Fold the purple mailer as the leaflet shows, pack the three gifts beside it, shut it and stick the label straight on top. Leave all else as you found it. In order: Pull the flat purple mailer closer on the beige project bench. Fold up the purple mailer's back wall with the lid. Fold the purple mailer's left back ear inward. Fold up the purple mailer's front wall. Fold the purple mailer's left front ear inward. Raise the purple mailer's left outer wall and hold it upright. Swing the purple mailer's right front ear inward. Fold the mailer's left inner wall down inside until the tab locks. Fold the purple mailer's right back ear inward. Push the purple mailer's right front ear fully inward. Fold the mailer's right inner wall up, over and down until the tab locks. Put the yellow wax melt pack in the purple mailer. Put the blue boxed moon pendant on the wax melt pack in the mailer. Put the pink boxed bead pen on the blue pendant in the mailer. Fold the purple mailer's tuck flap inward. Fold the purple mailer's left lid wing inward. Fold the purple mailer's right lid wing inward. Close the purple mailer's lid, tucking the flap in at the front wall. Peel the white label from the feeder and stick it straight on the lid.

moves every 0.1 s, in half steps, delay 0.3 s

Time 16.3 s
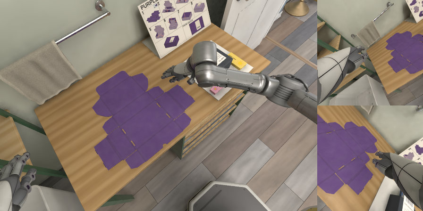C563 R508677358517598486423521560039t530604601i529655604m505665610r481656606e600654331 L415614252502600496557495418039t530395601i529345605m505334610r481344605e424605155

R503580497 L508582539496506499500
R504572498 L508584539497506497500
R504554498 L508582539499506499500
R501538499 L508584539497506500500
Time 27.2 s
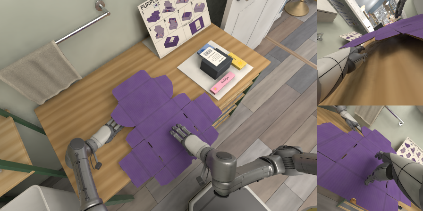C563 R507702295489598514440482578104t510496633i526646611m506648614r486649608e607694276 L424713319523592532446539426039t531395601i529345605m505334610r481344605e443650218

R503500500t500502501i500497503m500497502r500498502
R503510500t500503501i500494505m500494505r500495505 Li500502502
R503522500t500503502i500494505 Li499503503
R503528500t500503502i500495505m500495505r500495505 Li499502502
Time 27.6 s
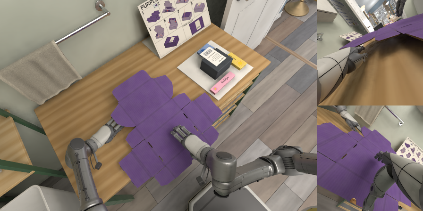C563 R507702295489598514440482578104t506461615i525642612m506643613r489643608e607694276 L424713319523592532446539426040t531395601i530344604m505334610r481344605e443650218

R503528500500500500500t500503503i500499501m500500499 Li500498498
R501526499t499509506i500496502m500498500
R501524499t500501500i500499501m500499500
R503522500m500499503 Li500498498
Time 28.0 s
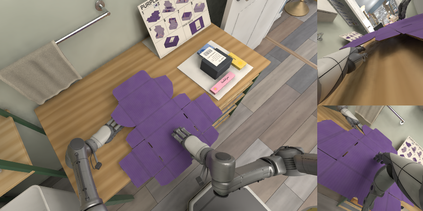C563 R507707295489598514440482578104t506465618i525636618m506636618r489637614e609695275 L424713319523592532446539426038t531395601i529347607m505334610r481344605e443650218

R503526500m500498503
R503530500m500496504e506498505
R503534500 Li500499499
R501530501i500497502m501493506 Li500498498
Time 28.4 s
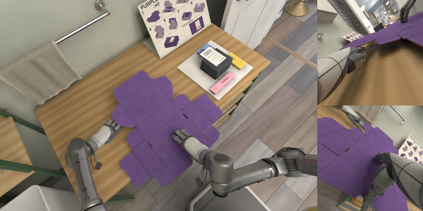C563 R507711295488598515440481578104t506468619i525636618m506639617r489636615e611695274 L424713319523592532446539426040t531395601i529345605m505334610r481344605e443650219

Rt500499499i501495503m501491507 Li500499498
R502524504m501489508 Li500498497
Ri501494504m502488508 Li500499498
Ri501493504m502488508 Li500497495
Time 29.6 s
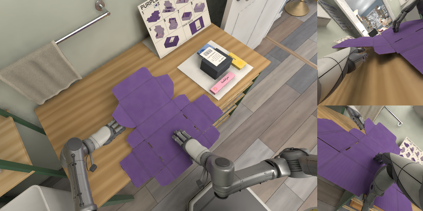C563 R506713295485597520441475577104t506466618i525636618m506639617r489636615e613695274 L428703312524594525433535434039t531395601i526347607m505334610r481344605e437646211

Rt500501500i500493504 L558474460475514510500i504495490
Rm502480510 L562478464465508514500i504498494
Rt500501501m502479510 L564482469457502518500i503499498
L563484479453498522500i503500501
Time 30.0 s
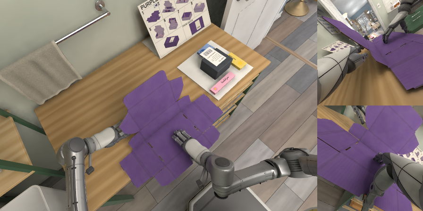C563 R506713295485597519441475577104t506466618i525635619m506639618r489636615e613695274 L437695303522597512423525441041t531395601i529341597m505334610r481344605e433642204

Ri500493504m502478509 L563484487450492525500i502501503
Rt500502501 L563484496450490528500i501502504
Rm502478508 L565482503452488529500t501498497i499503505
L564480510453486531500t502494493i498503506
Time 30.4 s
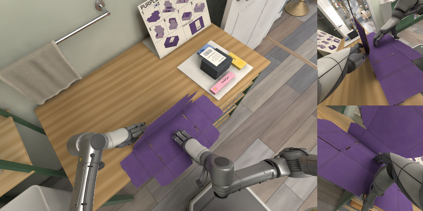C563 R506713295485597519441476577104t506466618i525635619m506638619r489636615e613695275 L448692296508598482422495438044t530397603i531339594m505334610r481344605e430635207

Ri500495503m502478508 L563480514455484532500i498502505
Rt500503502i500496503 L563480517456484530500i499502504
L559488513463486523500t503487486
Rm502478508 L540506498477492514500t501497496i501503504
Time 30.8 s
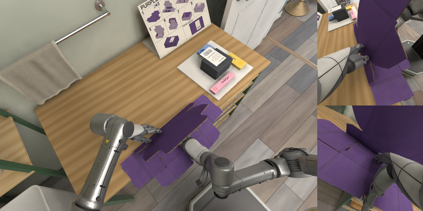C563 R506712295485597519441476577104t506466618i525633620m506637619r489636615e613695275 L459688294492586449434457438054t527408613i529342599m505334610r481344605e434629222

Ri500496502 L523518486t500499500i502503504
Ri499497502 L513522485i503503504m504500500
Lt500501501i504503503
Ri500497501m502477507 Li505504504
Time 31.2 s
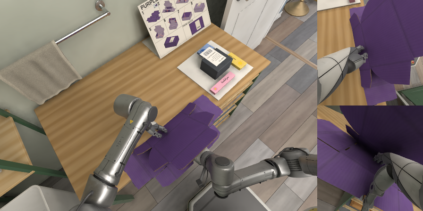C563 R506712295485597519441476577104t506466618i525634620m507636619r489636615e613695275 L468685295487573433448437442040t531394599i526344603m501334610r481344605e438626231

Ri500497501 Li506504504m506501500
Rt500503501i500498501 Lm507500499
Li507503504m508500500
Rm502476508 Lm508501501
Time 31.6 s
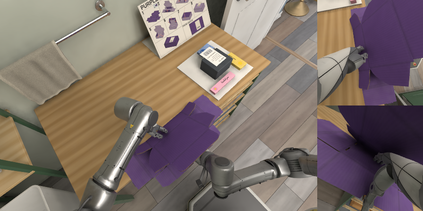C563 R506713295485597519441476577104t506466619i525634620m506636619r489636615e613695275 L469686294489575435448440439040t531395600i525344604m501334610r481344605e438627230

Li507504504m508501501
Ri500498501 Li508504504m508501502
Ri500499501 Lm509502502
hold
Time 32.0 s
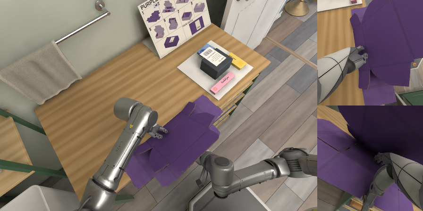C563 R506713295485597519441476577104t506467619i525634620m506636619r489636615e613695275 L468686294489575435448440439041t530396601i527344604m502334608r481344605e438627229

Rm502475508
Li508504504m508502503
Lm508503503
Rt500502501i500499500 Li508505504
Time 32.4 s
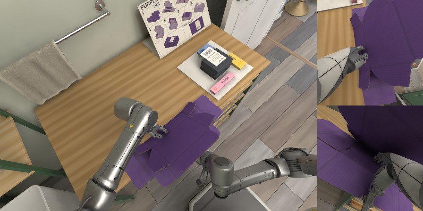C563 R506713295485597519441476577104t506467619i525634619m506636619r489636615e613695275 L468686295489575435449440439041t530396601i528344604m504334608r481344605e438627229

Rm502474508 Lm508503503
hold
Ri500500501 Li507505505m508503504
Li507504504
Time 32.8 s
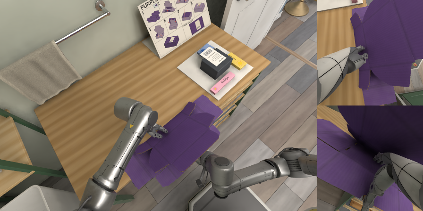C563 R506713295485597519441476577104t506467619i525634619m506636619r489636615e613695275 L468686295489575435449439439040t530396601i528345604m505334609r481344605e438627230

Li507504505m507503504
Rm502473508
Li507505505m507502502
Rt500502501 Lm507504504
Ri500499500 Li508505505m507502502
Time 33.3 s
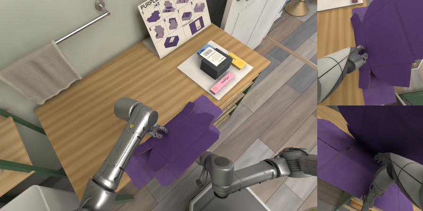C563 R506713295485597519441476577104t506467619i525635619m506636619r489636615e613695275 L468686295489575435449439439040t530396601i529345604m505333610r481344605e438627229

Lm507502501
Rm502472508
Lm506503502
Lm506504504
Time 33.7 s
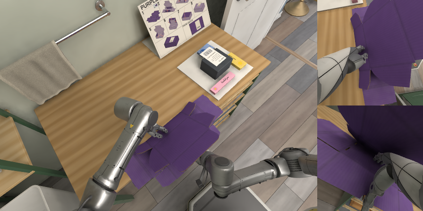C563 R506713295485597519441476577104t506467619i525635619m507636619r489636615e613695275 L468686295489575435449439439040t530396601i529345605m505334610r481344605e438627230

hold
Lm506505505
Li508505504
Lm506505506
Lm506504505
Lm506505506
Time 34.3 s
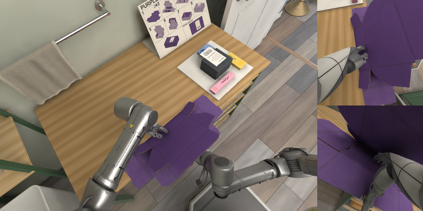C563 R506713295485597519441476577104t506467619i525635619m507636619r489636615e613695274 L468686295489575435449439439040t530396601i529345605m505334609r481344605e438627230

Li508505505
Rm502472508
Li508506506m505505505
Li508505505
hold
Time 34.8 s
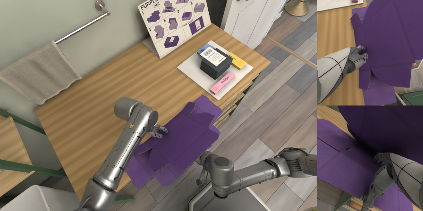C563 R506713295485597519441476577104t506467619i525635619m507636619r489636615e613695275 L469686295489575435449439439040t530396601i529345605m505334610r481344605e438627230

hold
Ri500500501
Lm505505506
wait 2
Ri500499500 Li508504504m505505505
Rm501472508 Lm505504504
hold
Lm505505505
Li509504504
Lm504505506
hold
Li509504503m504506506
Li509503503m504504504
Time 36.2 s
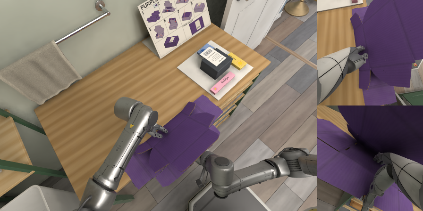C563 R506713295485597519441476577104t506467619i525635619m507636619r489636615e613695275 L468686295489575435449439439040t530396601i529345605m505334610r481344605e438627229

Li509504503m504505504
Lm504506506
Li509503502
Li509504503m504507507
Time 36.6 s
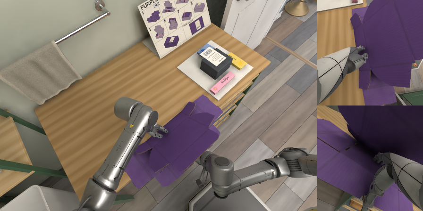C563 R506713295485597519441476577104t506467619i525635619m506636619r489636615e613695275 L468686295489575435449439439040t530396601i529345605m505334609r481344605e438627230

hold
Lm504507507
Ri500499500 Li509505504m504507508
Li509504504
hold
Ri500499501
Li508504504
hold
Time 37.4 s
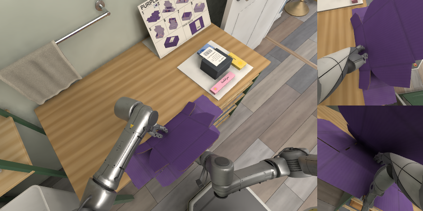C563 R506713295485597519441476577104t506467619i525635619m507636619r489636615e613695275 L469686295489575435449440439040t530396601i529345605m505334610r481344605e438627230

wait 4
Rt500503502i500498501 L494504497493514499500
L478496504501518493500
L460502499515522484500i507503503
L451516491530524476500i505503503m501502503e475512445
L444524490538522473500i500501501m497496496
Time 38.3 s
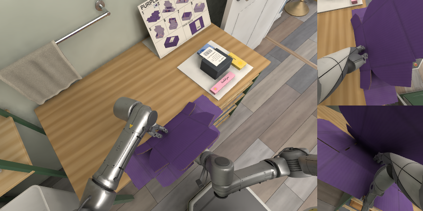C563 R506713295485597519441476577104t506467619i525634619m507636619r489636615e613695275 L467686296488577437446442439037t530396601i534346606m508338615r481344605e437627229

Ri499499501 L446526494540518471500i498501501m496494494
L446528500538514473500i496500501m497496495
L448528501538512475500i497499500m499498497
L449528505540510477500i497500500
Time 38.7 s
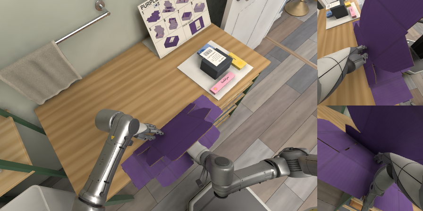C563 R506713295485597519441476577104t506467619i525634619m507636619r489636615e613695275 L457690295497591460428470437037t530396601i536348607m506337613r481344605e432631216

L451530509540510480500i499500499
Ri500499500 L454532512539506481500i498499498
L457534515537502483500i497498498
Rm501473509 L458534519536496484500
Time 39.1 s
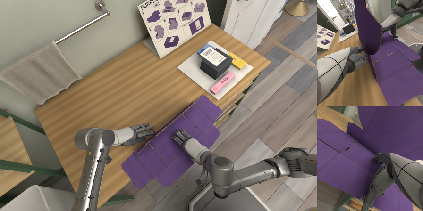C563 R506713295485597519441476577104t506467619i525635619m506635619r489636615e613695275 L447696297511598487421501439038t530396601i532347607m505335611r481344605e432638206

Ri500500501 L458526519533492487500
Rt500502501 L458490505525484490500
Rm501474509 L458448489517478494500
L459422479513474495500e476482435
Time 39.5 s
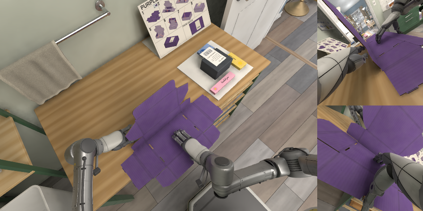C563 R506713295485597519441476577104t506467619i525635619m506635619r489636615e613695275 L438702302523596512424526441039t530396601i529345605m505335610r481344605e435646204

Rt500503501 L465422479511476494500e477476439
Ri500499500 L478448488507486495500
hold
Ri501499500
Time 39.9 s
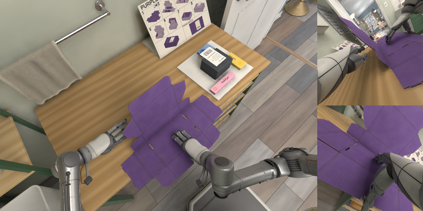C563 R506713295485597519441476577104t506467619i525635619m506636619r489636615e613695275 L429689299525593526436536433039t530396601i529345605m505335610r481344605e431643192

Rt500501500
hold
hold
L501502501
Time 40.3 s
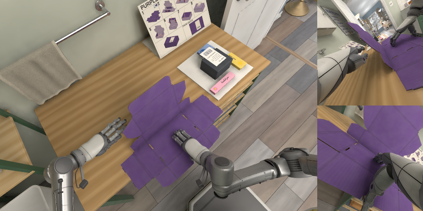C563 R506713295485597519441476577104t506468619i525635619m506636619r489636615e613695275 L428687299525593528437537432039t530396601i529345605m505335610r481344605e430642191

Rt500501500
Rt500500499 L501502501
hold
L501500501
hold
Rm502473509 Lt499502503i500502502
Rt500499500 Lt495522520i499511511m500507507r501502502
Rt500499499 Lt487558535i498522520m501519516r503512511
Ri500499501 Lt482593530i497530523m501541522r505520517
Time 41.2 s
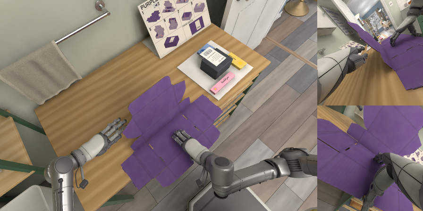C563 R506713295485597519441476577104t506468619i525635619m506636619r489636615e613695275 L428687299525593528437537432040t530396601i529346605m505335610r481344605e431643191

Lt484591513i497529518m501541517r506534520
Lm501530508r505525513
Lt496528495i499511505m500514502r503517507
Ri499499500m501474509 Lr501510503
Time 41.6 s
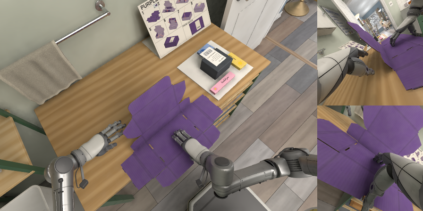C563 R506713295485597519441476577104t506466618i525635619m507636619r489636615e613695275 L428687299525593528437537432091t513482638i526376630m506374633r486366623e431643191

hold
R508514497t500497498i499503497m501478507r500502497 L503502503497498500500t501496500i500505501m500504500r500507501
R515496492488496489500i500504497 L506506503493498499500t501492501i500508501m500507500r500508501
R518480492487494491500t500501500i500497503m500490506r500496504 L510508504489498498500t502490500i500510500m500509500r500510501
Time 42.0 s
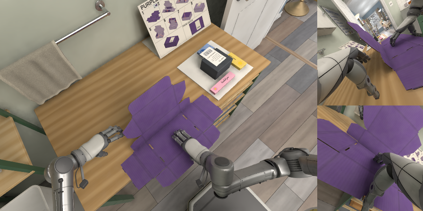C563 R506713295485597519441476577104t506466618i525635619m506636619r489636615e613695275 L428687299525593528437537432104t509509633i525387635m506387635r489386631e431643191

R515472495487496491500t500501500i501491507m499494505r500491508 L513508501489498498500t502490500i500510500m500510500r500511500
R509472502485498489500i500488510m499497505r500489510 L513508501489498498500t502490500i500510500m500511500r500511500
R500472508485498489500t500498499i500489509m499495506r500489508 L513508501489498498500t502490500i500510500m500511500r500511500
R495476512487500488500i500489508m500492507r500489507 L511508502489498498500t502489500i500510500m500511500r500510500
